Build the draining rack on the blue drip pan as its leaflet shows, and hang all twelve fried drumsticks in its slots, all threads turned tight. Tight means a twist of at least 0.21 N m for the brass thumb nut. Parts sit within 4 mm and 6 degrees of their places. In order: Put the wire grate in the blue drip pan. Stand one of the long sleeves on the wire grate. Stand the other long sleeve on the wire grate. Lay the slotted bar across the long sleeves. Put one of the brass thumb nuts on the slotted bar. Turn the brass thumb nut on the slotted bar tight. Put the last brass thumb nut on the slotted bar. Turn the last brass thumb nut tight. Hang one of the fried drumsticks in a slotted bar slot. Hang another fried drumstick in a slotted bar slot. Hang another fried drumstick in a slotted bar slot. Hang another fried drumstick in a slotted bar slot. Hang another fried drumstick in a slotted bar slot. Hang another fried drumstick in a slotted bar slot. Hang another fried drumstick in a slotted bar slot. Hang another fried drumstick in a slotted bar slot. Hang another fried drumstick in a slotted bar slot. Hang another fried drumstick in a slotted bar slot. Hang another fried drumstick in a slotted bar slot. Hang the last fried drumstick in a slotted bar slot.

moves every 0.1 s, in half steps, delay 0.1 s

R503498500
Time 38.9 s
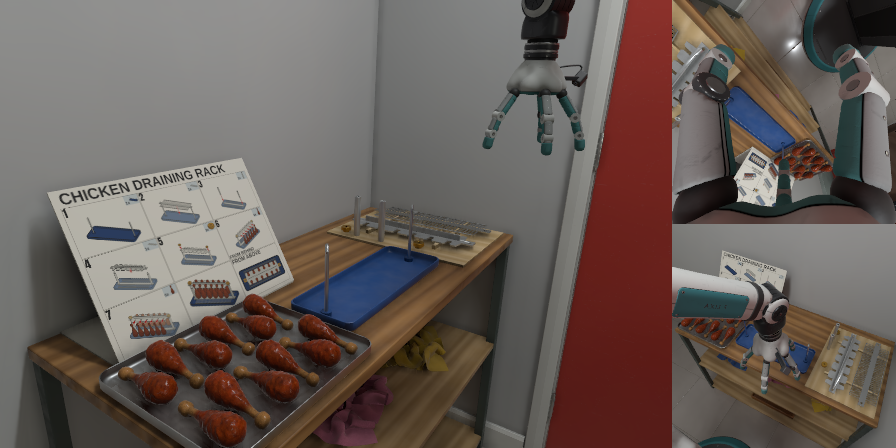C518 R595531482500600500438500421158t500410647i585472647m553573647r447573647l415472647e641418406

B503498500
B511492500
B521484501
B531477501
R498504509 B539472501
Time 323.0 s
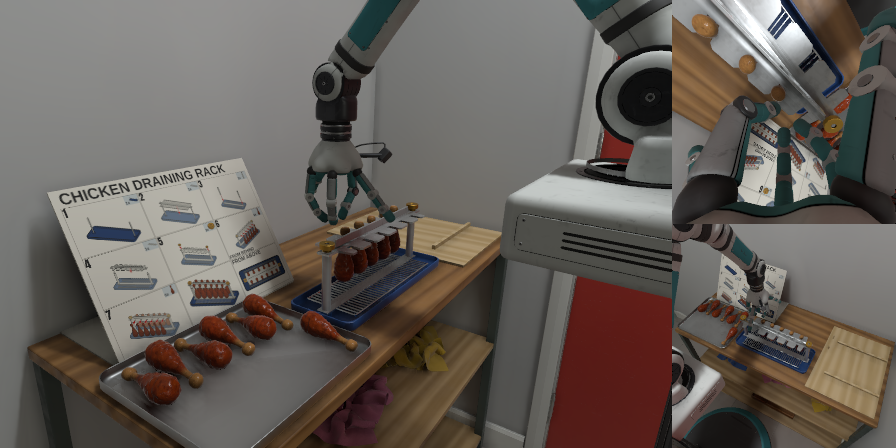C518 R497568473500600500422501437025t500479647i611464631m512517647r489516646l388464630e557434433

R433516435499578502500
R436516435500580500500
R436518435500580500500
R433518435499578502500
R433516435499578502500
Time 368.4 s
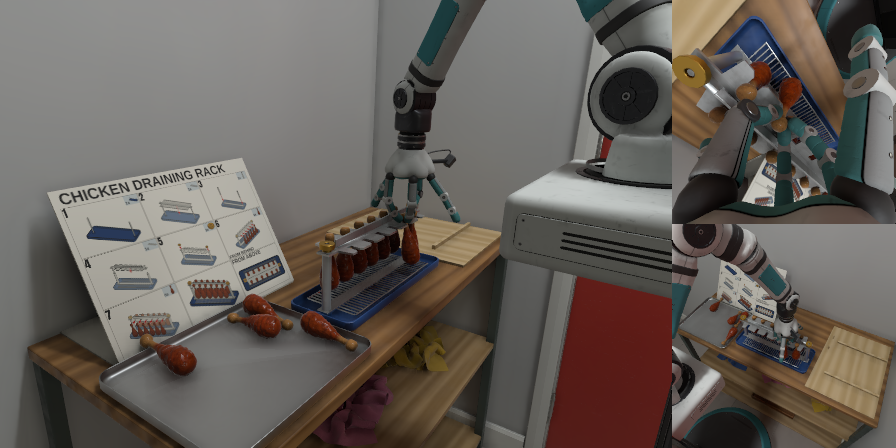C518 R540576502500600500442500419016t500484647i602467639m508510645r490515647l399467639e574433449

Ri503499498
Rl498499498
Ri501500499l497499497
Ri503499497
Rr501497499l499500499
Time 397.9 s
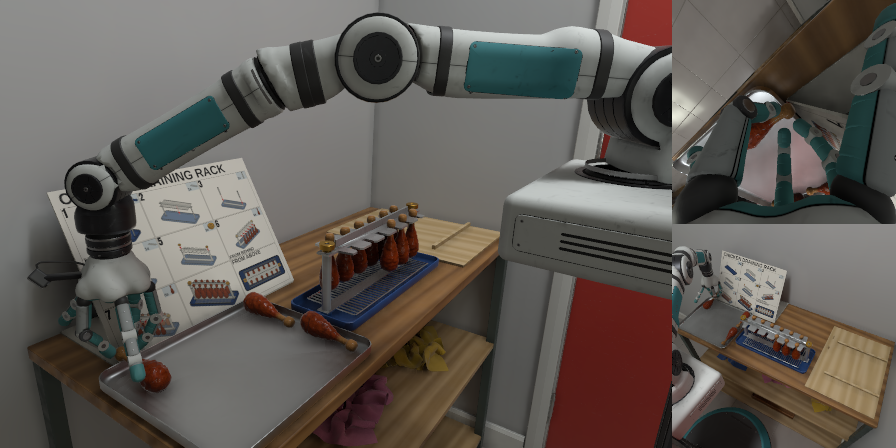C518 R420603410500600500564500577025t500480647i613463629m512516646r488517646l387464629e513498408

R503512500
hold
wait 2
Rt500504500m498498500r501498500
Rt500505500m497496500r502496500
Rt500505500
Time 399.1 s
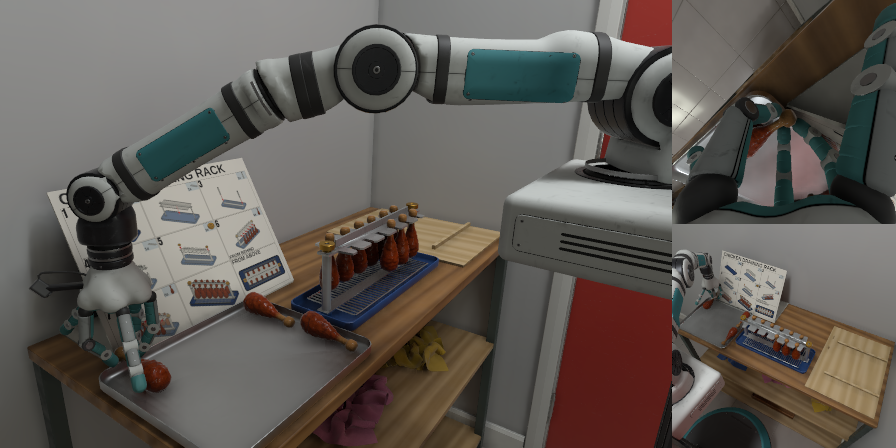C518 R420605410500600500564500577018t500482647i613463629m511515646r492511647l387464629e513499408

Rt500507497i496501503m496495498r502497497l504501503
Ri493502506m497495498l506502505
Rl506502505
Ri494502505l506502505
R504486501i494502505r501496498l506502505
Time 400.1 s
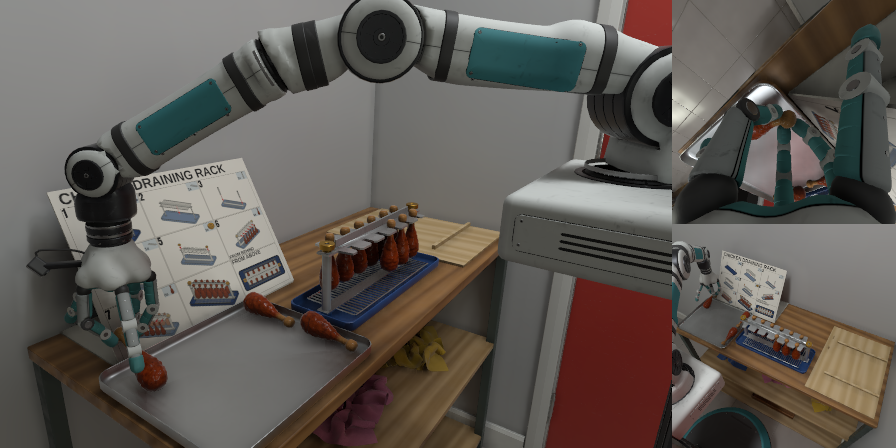C518 R422589408500600500564500577015t500484646i600468640m510514646r492510645l403468641e516483407

R539410491t500504498i498500501m498495498
R565420503
R590442517
R607474527500498500500i497501502
R614494535501500498500
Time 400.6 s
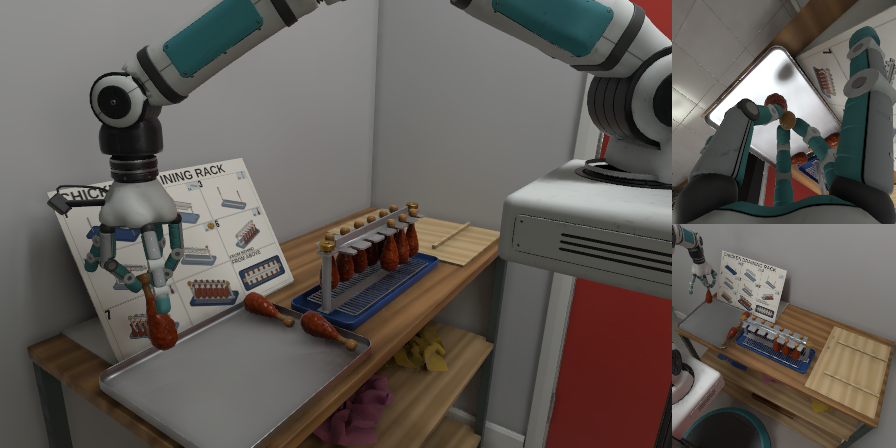C518 R438572410499600500564501577015t500484646i599468640m510514647r492510646l406469643e529455408

R613498536
R611496538500506497500
R612492541498512499500
R611488542500518500500
R609486544501520498500
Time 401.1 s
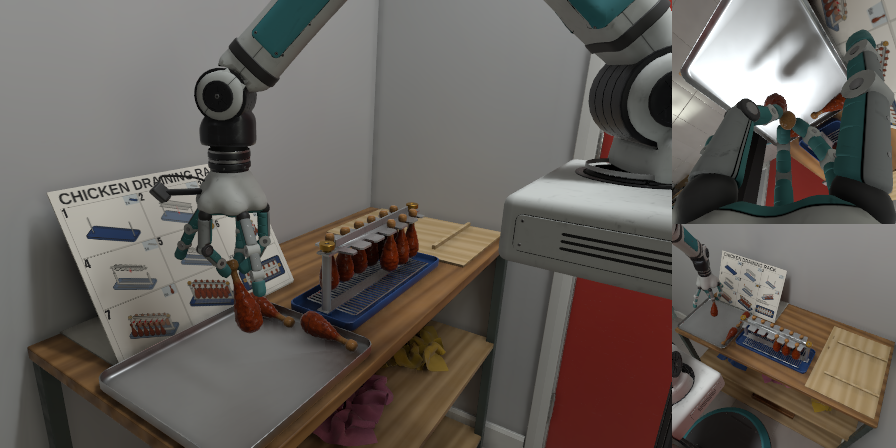C518 R468571421499600500569501573015t500484646i597468642m510514647r492510646l406469643e545437413

R608484546501524498500
R606482549500526497500
R606480552500528497500
R606480552500530500500m497495497r502499499
R602482554500528500500
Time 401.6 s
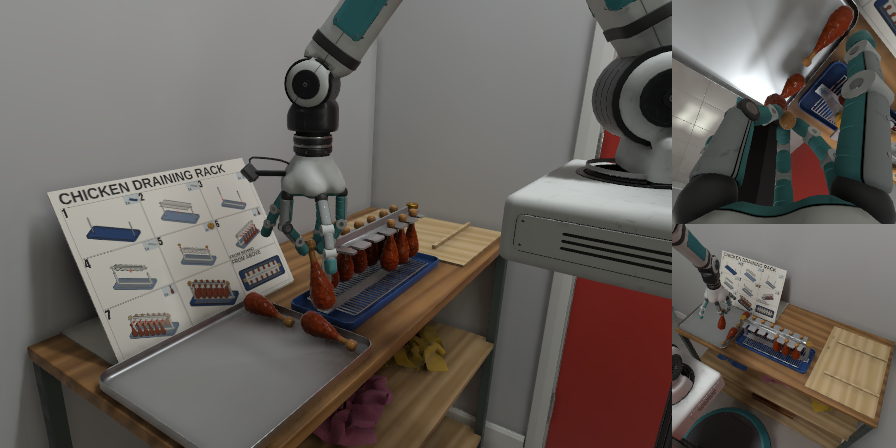C518 R497567434500600500584501554015t500484646i597468642m511514647r492510646l406469643e564426417

R600484557501524498500
R597490564501514498500
R592496574501502498500
R581506583501484498500
R564518592501464498500
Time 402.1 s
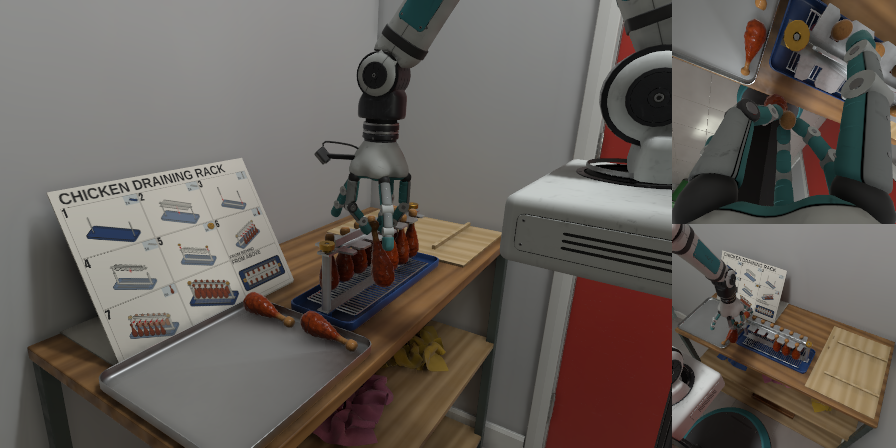C518 R525565455499600500589501545015t500484646i597468642m510514646r492510646l406469643e578422421

R548528596501448498500
R532534594501438498500
R517534580501444498500
R503530557501464498500
R496520532503482500500
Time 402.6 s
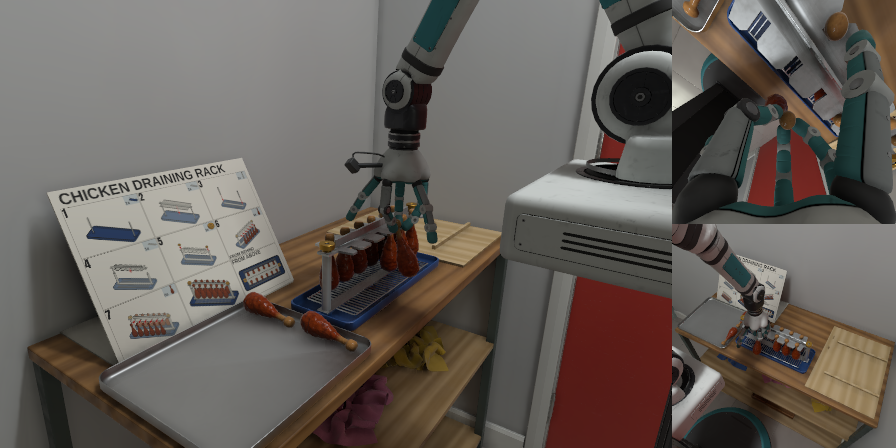C518 R532573475500600499562501579015t500484646i597468642m510514646r492510646l406469643e573427435

hold
R500498503500498500500
hold
Rm496495497r502500499
R496500502t500503498m496496497l499500500
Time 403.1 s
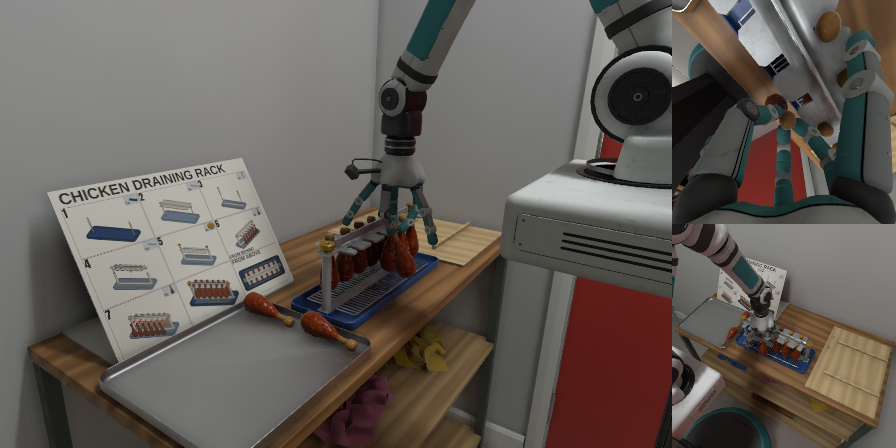C518 R532574478500600500557500582015t500484646i597468642m510514646r492511646l406469643e572428437

R491504506t500502499i501500499m497497498r501501500l498499499
R486504509i502500498l496499498
R483500512502500501500t500502499i503499498m499497498l495499497
R483498512t500502499i504499497m499497499l495498497
R484502511i504499497r500499500l495498497
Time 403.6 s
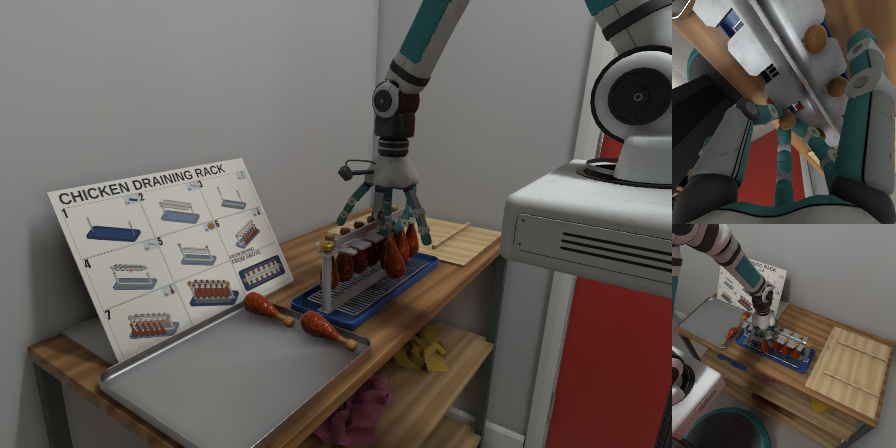C518 R528575481500600500557500582016t500483646i599468640m510514646r492512646l402468641e569430438

R488502509t500501499i504499498m499498499r500498499l496498497
R496500505i503499498l497499497
Ri502499498l497499498
Ri504499497
Rt500502499i506498495m500498499
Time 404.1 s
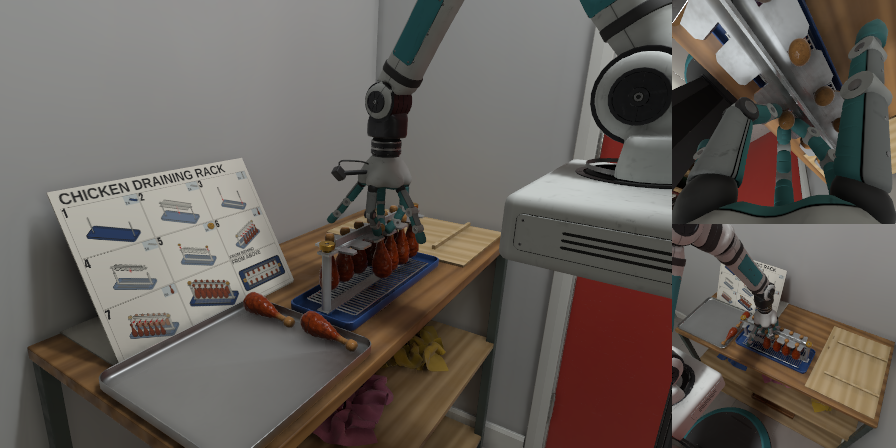C518 R525576482500600500557500582016t500482646i601467639m510514646r492511646l396466637e568431439

Rt500501500i504499497m500499500r500500501l501500500
Rt500501500i498501502m499500500r500501500
Rt500499500i497501502m500501500l501500500
Rr499501500
Rt500498500m501501500r499501500
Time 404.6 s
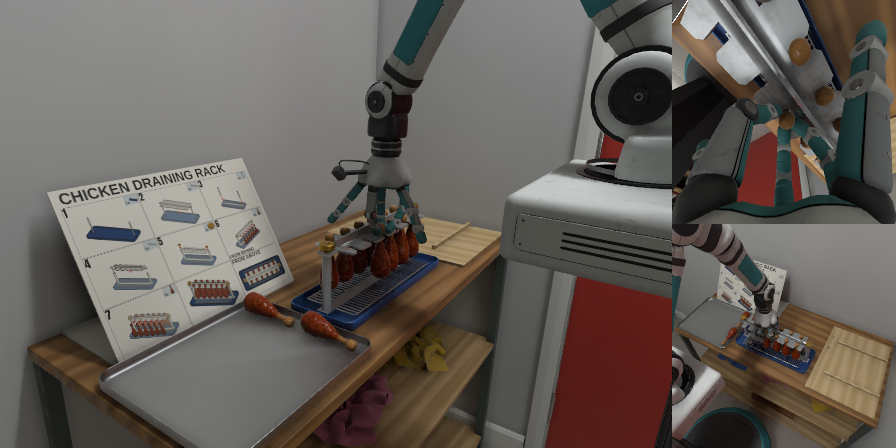C518 R525576482500600500557500582018t500481647i602467639m510515646r492512646l397466637e568431439

Rt500498500i498500502
Rt500495500i499500501m503504500r497504500
Rt500492500i506498496m506507500r493509500l495499497
Rt500490500i509497493m507508500r492511500l493498495
Rt500493500i506498495r493509501l493498494
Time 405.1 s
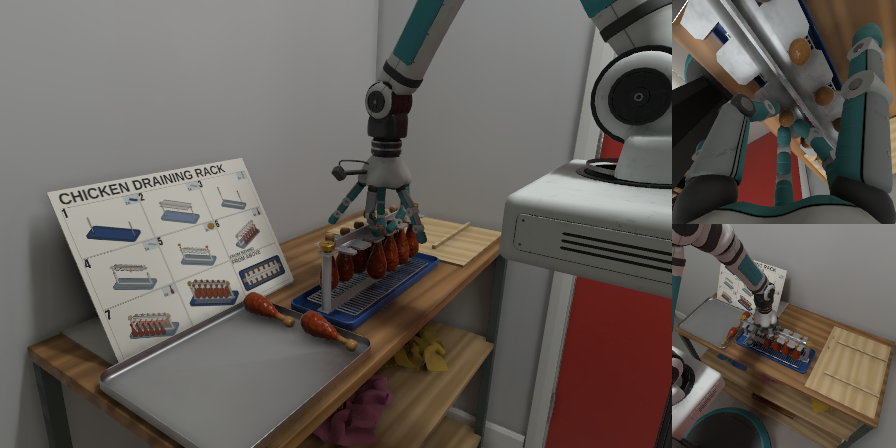C518 R525576482500600500557500582030t500475647i604466637m514519646r488517646l394465635e568431439

Rl495499496
Ri504499497m503503501
R500486500m503503501l498499498
R500464500m504504501
R496462482502484501500i504499496m502502501
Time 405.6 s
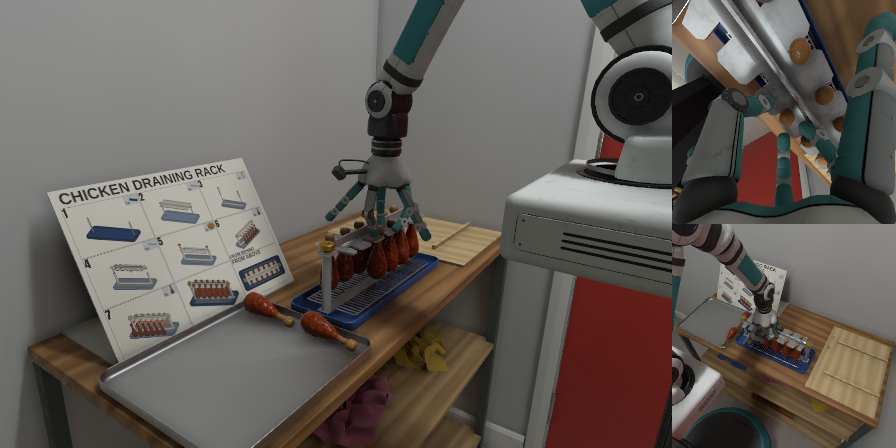C518 R525574482500600500557500582044t500470647i609465632m517524646r483524647l388464630e570429437

R487482450505458504500i503499497m501500500r500501500l497499497
R477504428506438505500m499499500
R471514426509426502500
R471514431508420499500
R474506438507420498500l498500498
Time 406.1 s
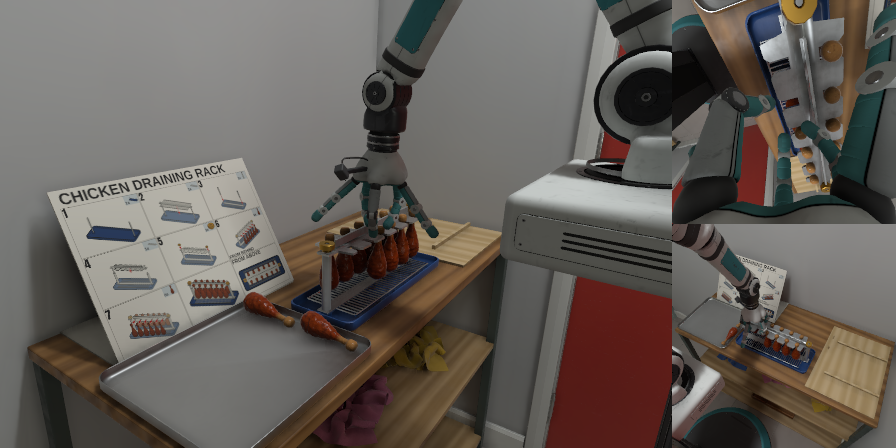C518 R519573465497600506502494600045t500470647i612464629m518525647r483524647l388463630e569426428

R475498444506420495500
R475492446508420493500
R477492450506420492500
R477494453504422491500l497499497
R477496458506422489500
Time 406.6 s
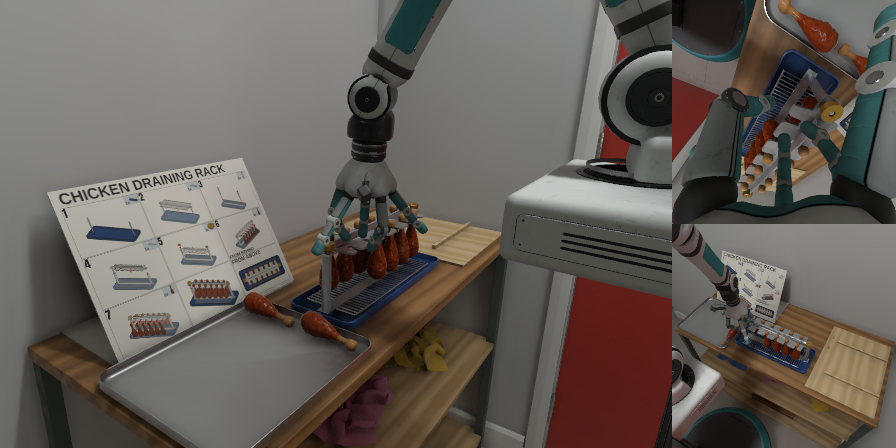C518 R512572452497599510438491578045t500470647i613464629m518525647r483524647l389464631e566426421

R476500462505420486500
R478506466505422484500
R478510469505422484500
R481514471503422482500
R481516476503422480500
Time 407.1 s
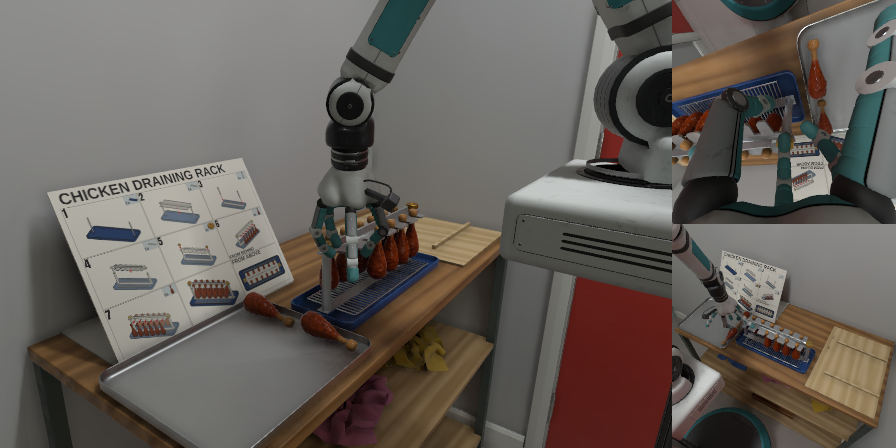C518 R505574442503599515401501513045t500470647i613464629m518525647r483524647l388464630e559428417

R481520478502422477500
R480524480501424476500
R482526481499424474500
R482526481496424475500
R483530482496428475500
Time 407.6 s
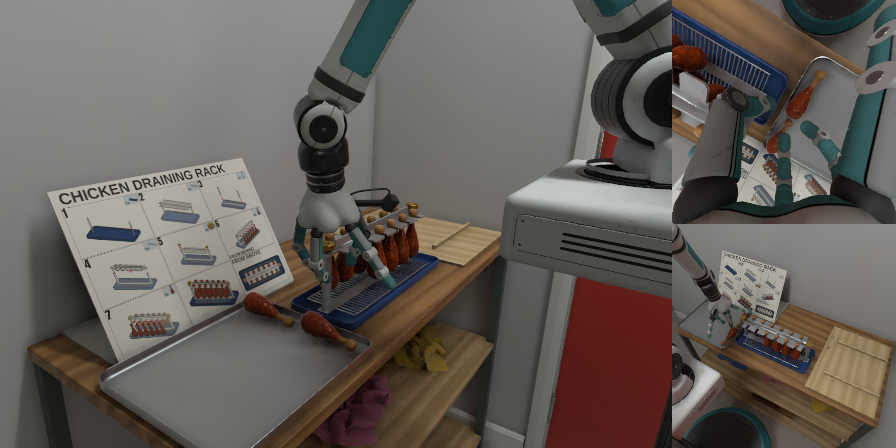C518 R500580436512597522421523443045t500470647i613464629m518525647r483524647l388464630e547436414

R486542485495434476500
R491550488496452482500
R496548495499476492500
R501534498
R503514500500500500500
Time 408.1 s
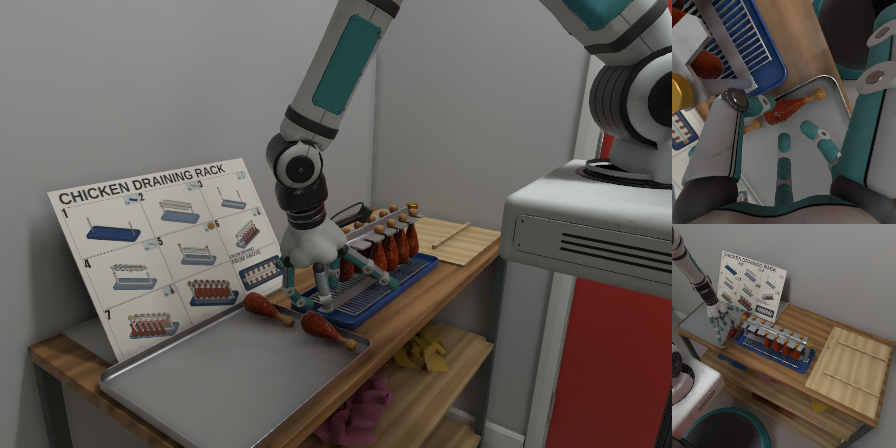C518 R497592433518595526457531415045t500470647i613464629m518525647r483524647l388464630e537445412

hold
hold
hold
R504518498498496499500
R506536495498494499500
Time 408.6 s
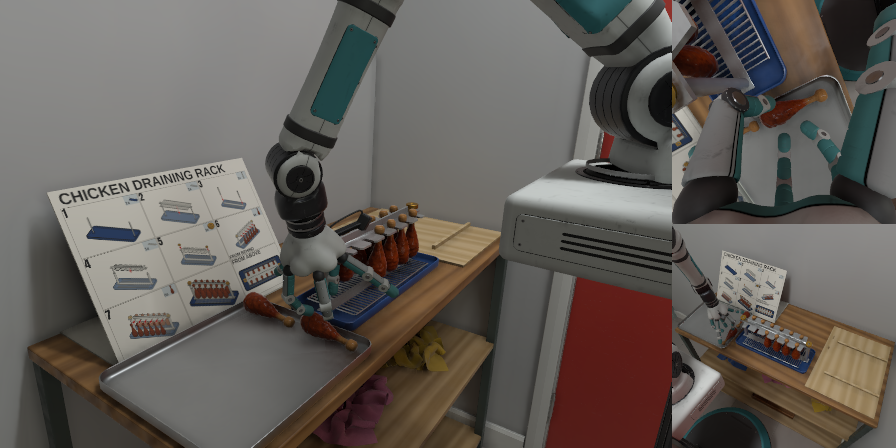C518 R497596433518595525459531414045t500470647i613464629m518525647r483524647l388464630e536447412

R505542496
R506540499
R504534501
R502524501
R500512500499498502500
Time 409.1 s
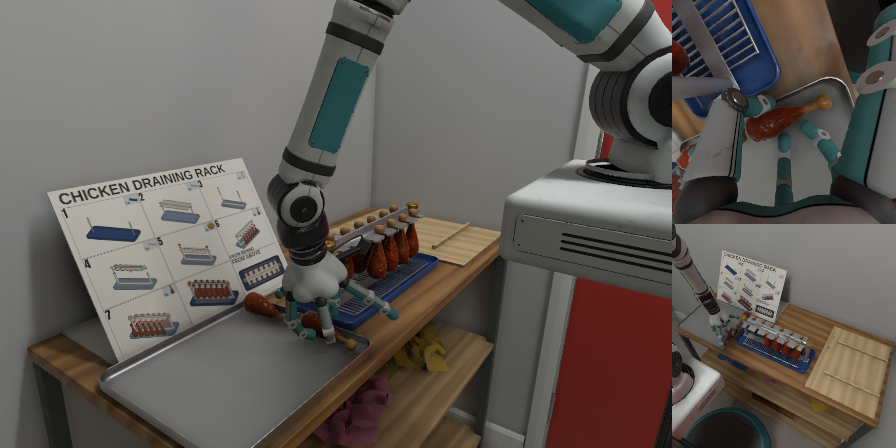C518 R497606433518595525459531414045t500470647i613464629m518525647r483524647l388464630e530454413

R503502500
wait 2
Rt500502500m499498500r501498500l499499499
Rt500505500m497496500r503495500
Rt500508500m495493500r505493500
Rt500508500r503496500l499500499
